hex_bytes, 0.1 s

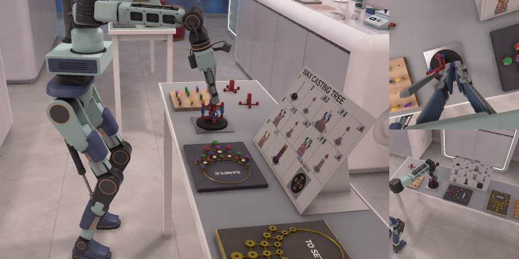R 85 535 1378, 28 96 6, 17 1 -99, 6. Base. Camera 658, 1 43 90, 100 -3 0

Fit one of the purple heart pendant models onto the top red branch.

80B7FF7DB800800800F2F800800800
